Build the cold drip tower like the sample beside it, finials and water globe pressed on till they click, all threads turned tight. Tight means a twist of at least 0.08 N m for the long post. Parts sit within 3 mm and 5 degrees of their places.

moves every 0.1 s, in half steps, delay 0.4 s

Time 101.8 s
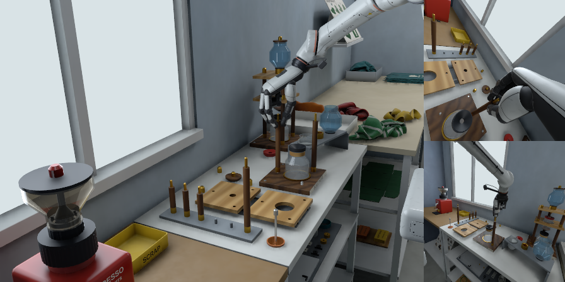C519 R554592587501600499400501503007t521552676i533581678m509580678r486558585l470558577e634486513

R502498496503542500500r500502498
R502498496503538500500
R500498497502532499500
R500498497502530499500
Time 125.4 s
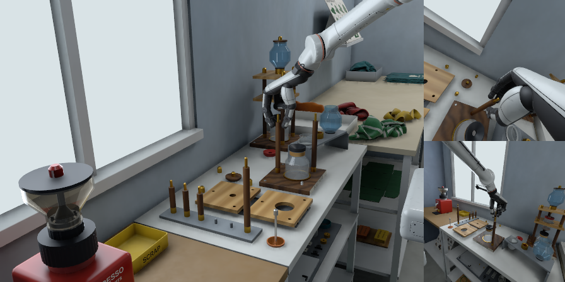C519 R555593587501600500423501564022t521545676i534588678m508588678r486557594l470555584e639480497

R501498502498440501500
R500498500498428501500
R500498500497420500500
R501500502497412500500
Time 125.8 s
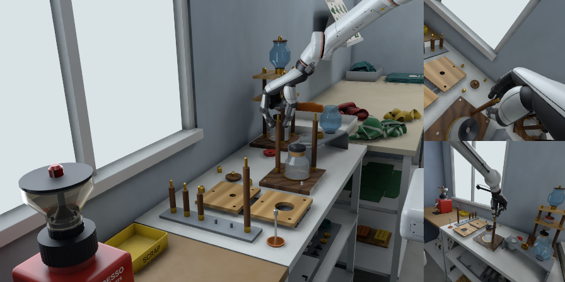C519 R555592587501600501407500537022t521545676i534588678m508588678r486557594l470555584e638481501

R501500502497406500500
R501500502496408498500
R501500502495410497500
R500502500495436497500
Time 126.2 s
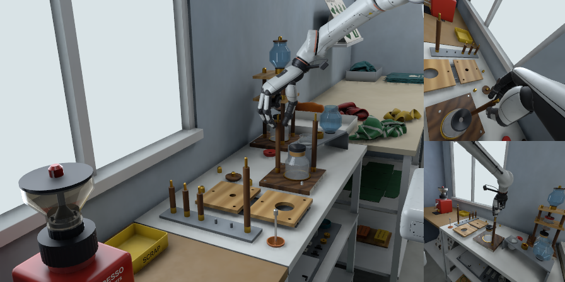C519 R554592587500600502402501480022t521545676i534588678m508588678r486557594l470555584e634486513

R500502497496474498500
hold
hold
R502498499499500498500m501499500
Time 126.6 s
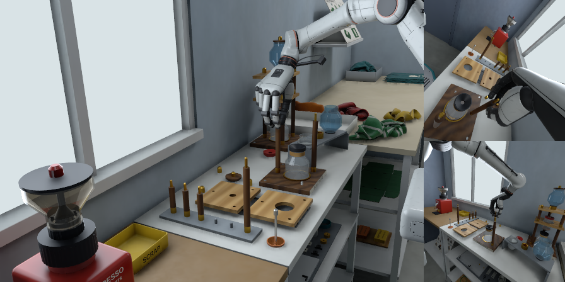C519 R554592588499600501436500423022t521545676i534588678m508588678r486557594l470555584e624499529

R502498499500498497500t500504500i500496500m501495500
hold
R502498499500502500500m500495500
Rt500503500i500496500m500495500
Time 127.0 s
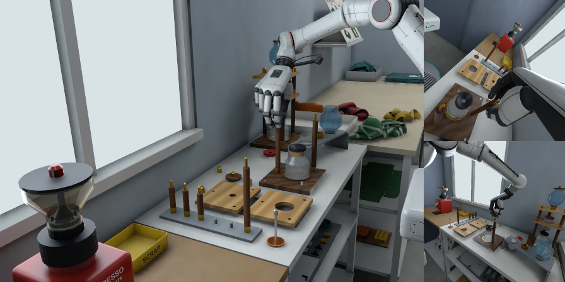C519 R554592588499600500441500419021t521545676i534588678m508588678r486557594l470555584e622502532

R502500499500504500500t500503501m500498500
R502500499500510500500t500503500i500496500m500500499
R503498497500522500500t499500500i499500500m500498499
R503498497501552502500t500506498i499498499m499495498r500500499l500500499
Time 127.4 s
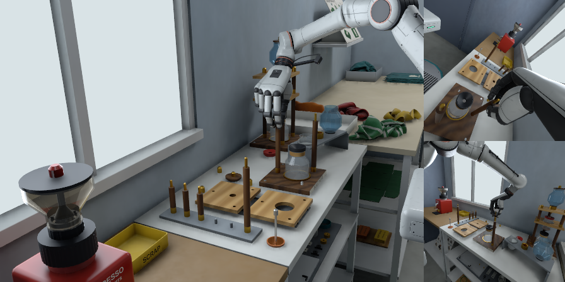C519 R554592588500600500441500419014t522548676i534584678m509583678r486557594l470555584e621502532

R503498497501580502500t502512496i498495498m499491497r500500496l500500496
R505496496501592502500t502517494i498492497m499491496l501501496
R503496495503596503500r500500496l501501496
R503496495503590503500t502515495i499492497m500492497r500500496l501501496
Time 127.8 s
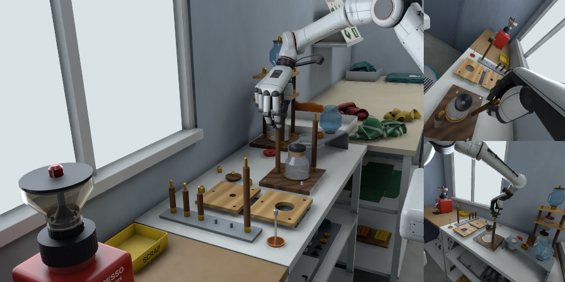C519 R554593588501600500430500428011t521550677i534582678m509582678r486557593l470555584e623500531

R502496496504582502500r500500496
R502496496504572502500r500501496l500501497
R503496495504562502500r500501496l500501497
R502496496503552500500
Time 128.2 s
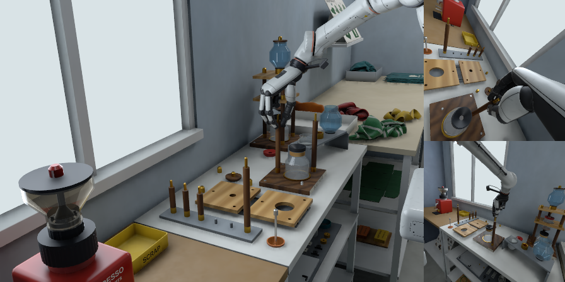C519 R554593587501600499401501490007t521552676i533581677m509580677r486557589l470556580e632488517

R502496496502546499500r499501496l500501497
R502496496502540499500
R502496496503536500500
R502496496503532500500r500502498l500501499
